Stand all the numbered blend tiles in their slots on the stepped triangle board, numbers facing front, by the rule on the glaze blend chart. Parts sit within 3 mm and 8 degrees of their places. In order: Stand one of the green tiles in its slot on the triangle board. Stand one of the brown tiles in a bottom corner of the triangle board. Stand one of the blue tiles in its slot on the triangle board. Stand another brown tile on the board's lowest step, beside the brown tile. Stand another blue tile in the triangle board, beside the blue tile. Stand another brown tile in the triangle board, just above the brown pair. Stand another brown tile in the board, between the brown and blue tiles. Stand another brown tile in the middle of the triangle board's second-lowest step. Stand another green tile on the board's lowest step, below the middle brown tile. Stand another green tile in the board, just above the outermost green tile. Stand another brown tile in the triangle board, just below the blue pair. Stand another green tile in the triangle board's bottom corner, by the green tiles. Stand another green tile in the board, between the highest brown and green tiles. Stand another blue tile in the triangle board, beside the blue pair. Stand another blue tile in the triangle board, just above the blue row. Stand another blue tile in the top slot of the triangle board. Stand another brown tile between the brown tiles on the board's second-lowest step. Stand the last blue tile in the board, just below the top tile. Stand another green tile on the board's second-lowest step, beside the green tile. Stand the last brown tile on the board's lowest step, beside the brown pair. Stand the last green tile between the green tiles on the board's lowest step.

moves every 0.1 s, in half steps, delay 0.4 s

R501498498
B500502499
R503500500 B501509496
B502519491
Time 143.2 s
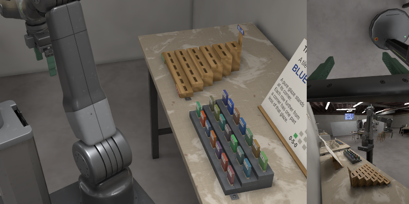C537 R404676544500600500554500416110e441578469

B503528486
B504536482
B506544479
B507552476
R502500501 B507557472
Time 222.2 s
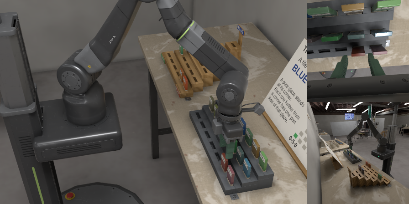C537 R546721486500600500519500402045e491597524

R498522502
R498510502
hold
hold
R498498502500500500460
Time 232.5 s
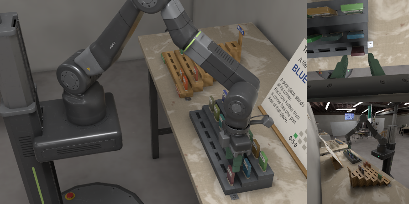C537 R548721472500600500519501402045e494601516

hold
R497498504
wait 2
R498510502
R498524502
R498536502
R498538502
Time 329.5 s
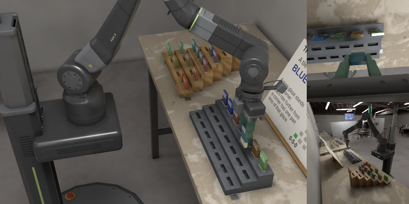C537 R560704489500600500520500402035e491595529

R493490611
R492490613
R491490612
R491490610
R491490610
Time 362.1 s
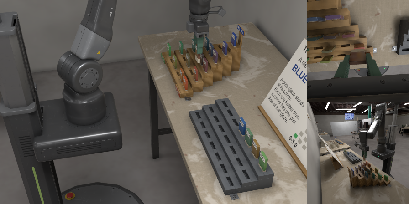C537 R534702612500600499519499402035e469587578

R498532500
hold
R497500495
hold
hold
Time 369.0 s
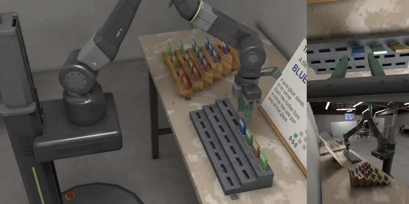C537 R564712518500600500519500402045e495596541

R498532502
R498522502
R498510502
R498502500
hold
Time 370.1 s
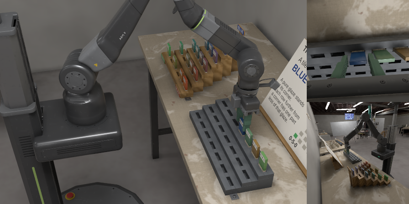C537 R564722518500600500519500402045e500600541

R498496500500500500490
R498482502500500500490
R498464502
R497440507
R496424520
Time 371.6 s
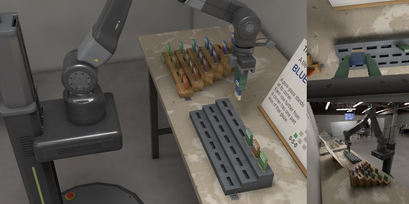C537 R564701548500600500519500402035e488591554

R497484609
R497482609
R498482607
R498482607
R498484607
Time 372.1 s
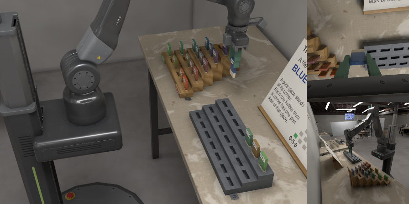C537 R564697578500600500519500402035e485591566

R498484607
R498484606
R498484606
R498484607
R498486607
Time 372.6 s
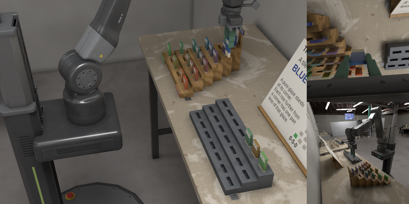C537 R564693604500600500519500402035e484595578

R498500604
R498518595
R498546571
R498564540
R499560514
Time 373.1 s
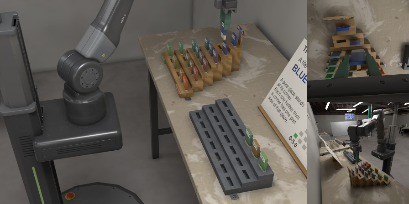C537 R564689636500600500519500402035e486602592

R498542502
R496520497
hold
hold
hold
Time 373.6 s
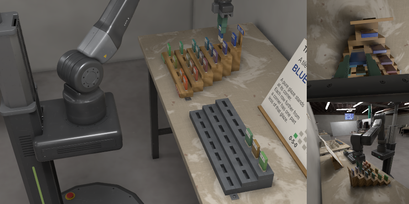C537 R564702650500600500519500402035e490612603

hold
hold
R499498496
R499498494
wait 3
R498506498
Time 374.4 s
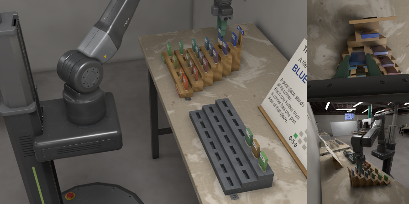C537 R564704650500600500519500402035e490613603

R498516498
R498522498
R498522498500500498500
R498522498
R498520498
R498518498
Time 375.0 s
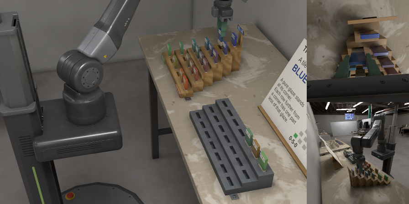C537 R564705649500600500519500402035e491613604

R498512498
hold
hold
hold
R498498498500500500510
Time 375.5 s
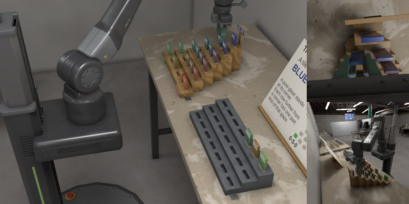C537 R564712650500600500519500402035e492615605

hold
hold
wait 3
R498490498
R498474498
R499450494
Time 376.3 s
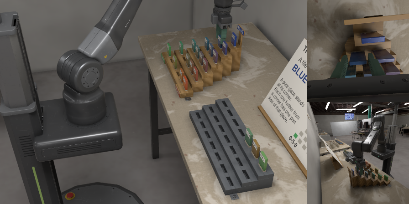C537 R564713649500600500519500402045e492615605

R499428485
R499428463
R502448429
R503472401
R501490388
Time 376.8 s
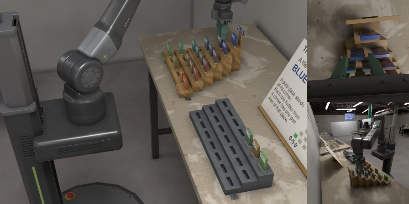C537 R564706649500600500519500402045e491613604

R500502384
R500504384
R500504384
R500504386
R502504386
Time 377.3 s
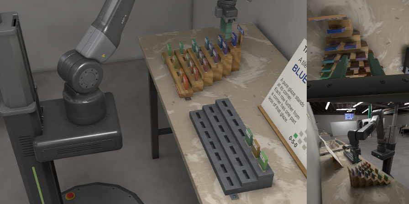C537 R565696630501600500519500402045e487602591

R502504384
R502504384
R500504386
R500502386
R500504386
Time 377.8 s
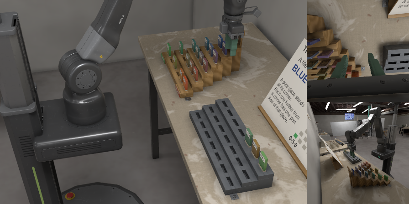C537 R565698596500600501519500402045e486595577

R502504386
R502504386
R502504386
R500504386
R500504386
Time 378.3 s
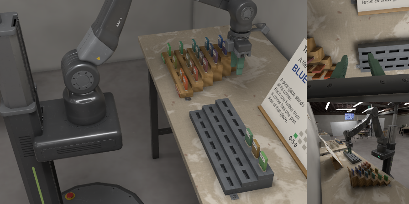C537 R566700566500600501519501402045e487592563

R502504386
R502506386
R500506386
R500514394
R500528404
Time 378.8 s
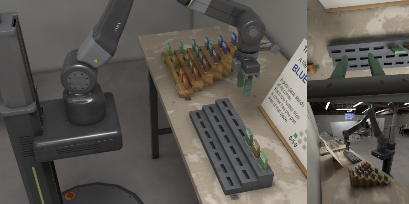C537 R567701535500600501519501402045e489592550

R499540431
R499540463
R498528487
R498512500
hold
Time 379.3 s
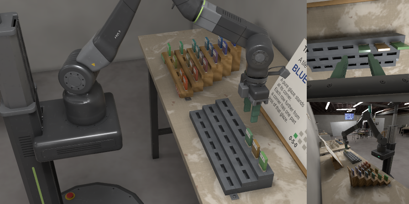C537 R567705509500600501519501402045e494596537

hold
R498498502
hold
hold
R497498504
R497498506
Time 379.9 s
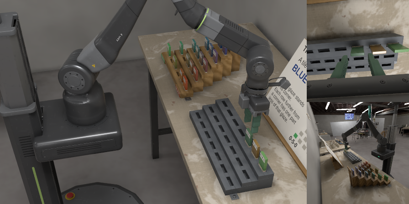C537 R567712504500600500519500402045e498599534

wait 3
R498510502
R498524502
R498536500
R498540500
R498534502
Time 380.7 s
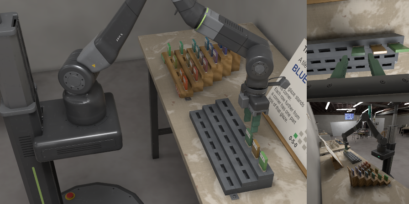C537 R567712504500600500519500402045e497599534

R498522502
R498508502
R498502502
hold
R498498502500500500460
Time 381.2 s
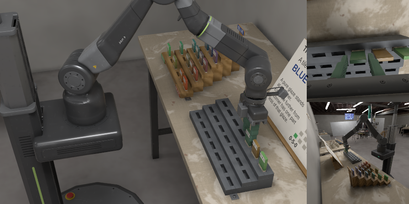C537 R567721504500600500519500402045e502603533

R498498502500500500460
R498498500500500500460
R498498500500500500460
hold
hold
R498490502
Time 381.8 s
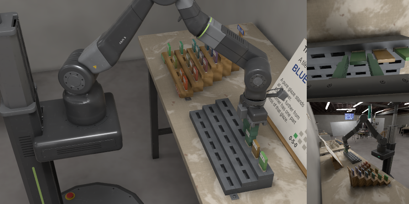C537 R567722504500600500519500402041e502603533

R498474502
R497450506
R495426513
R488426539
R478444571
R471466596
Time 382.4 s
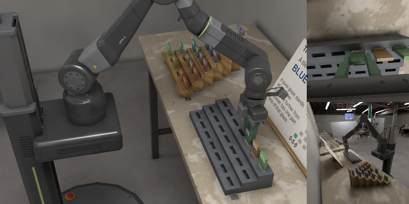C537 R567720504500600500519500402035e501603533

R467480608
R467490610
R467494610
R467494610
R467492610
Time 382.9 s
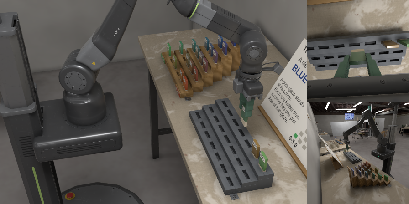C537 R564705515500600500519500402035e491593541

R467492608
R467492608
R467492608
R467492610
R467492608
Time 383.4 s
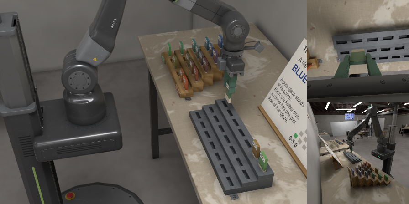C537 R556703544500600500519500402035e481588554

R467494608
R467494608
R467492608
R467492608
R467492608
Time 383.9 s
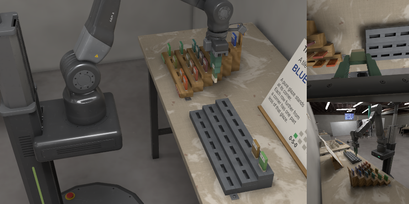C537 R547701573500600500519500402035e474586565

R467492608
R469492608
R467494608
R467498608
R468510604
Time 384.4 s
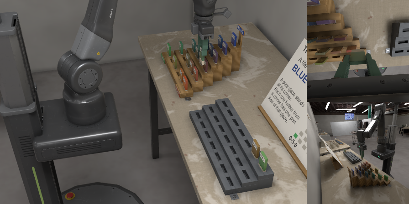C537 R538700606500600500519500402035e469586576

R470524600
R475546585
R482570560
R490574533
R496558511
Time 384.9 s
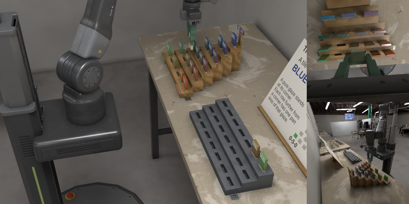C537 R530699632500600500519500402035e467590589

R498532500
R497512495
hold
R498498498
hold
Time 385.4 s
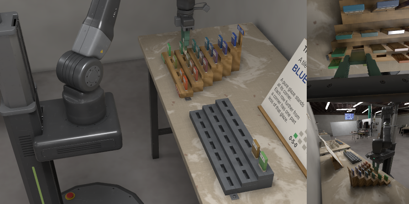C537 R526716650500600500519500402035e471599602

hold
hold
R499498496
R499498494
hold
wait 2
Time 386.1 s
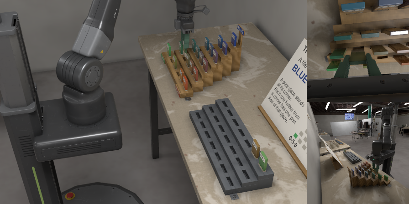C537 R526717649500600500519500402035e471600603

R498508498
R498516498
R498522500
R500520500
R498522498
R498522498
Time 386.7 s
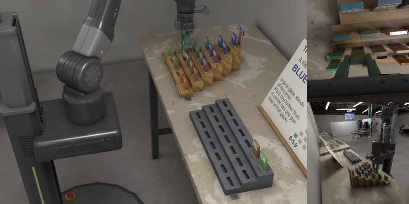C537 R526718649500600500519500402035e471600603

R498518498
R498512498
R498506498
hold
hold
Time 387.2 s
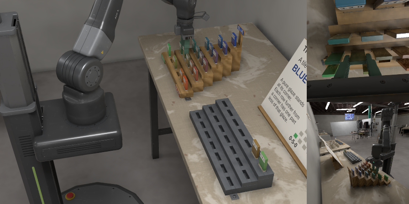C537 R526724649500600500519500402035e473603606

R498500498500500500510
hold
hold
hold
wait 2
R498488498
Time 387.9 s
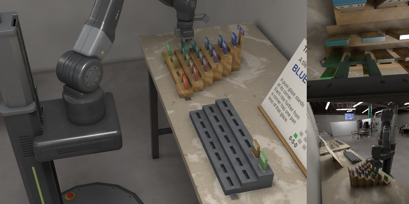C537 R526726649500600500519500402035e474604606

R498472498
R501450494
R502430488
R508426469
R516440436
R524464409
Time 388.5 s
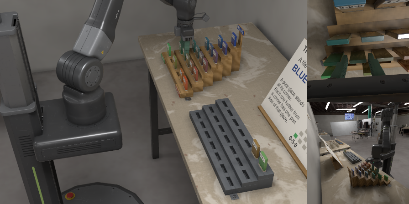C537 R526725649500600500519500402045e473602605

R526482395
R527492393
R527494393
R529494392
R529494392
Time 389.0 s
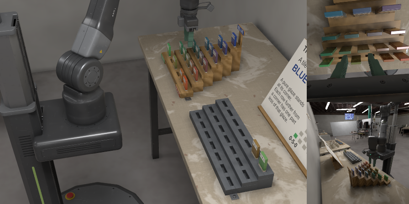C537 R529709637500600500519500402045e470593593

R529494392
R527494391
R527494391
R527494393
R529494394
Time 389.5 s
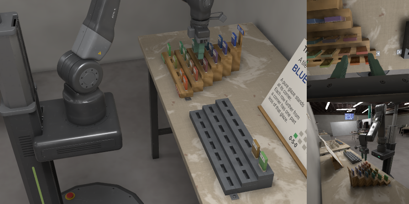C537 R537708608500600501519501402045e473589580

R529494394
R529494392
R529494392
R527496393
R527496393
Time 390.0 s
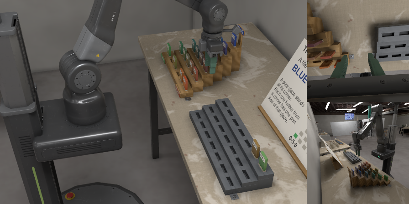C537 R545706580500600501519501402045e476587567

R529494394
R529494394
R527494393
R527496393
R528494395
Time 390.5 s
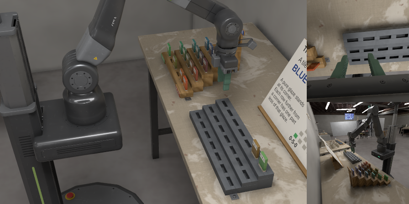C537 R553705551500600501519501402045e482588555

R528494395
R526494395
R527496393
R526506399
R523522411
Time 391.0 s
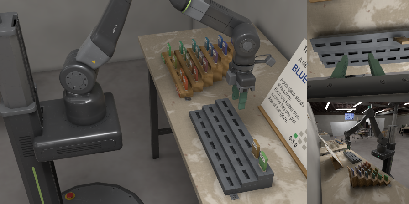C537 R561704522500600501519501402045e489592543

R516534436
R509536465
R502526488
R498512500
hold
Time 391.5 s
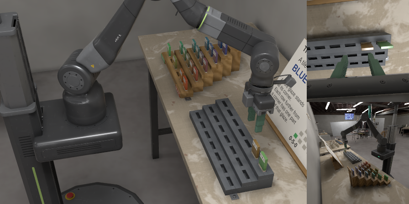C537 R569706495500600501519501402045e497600530

hold
hold
hold
hold
R497496506
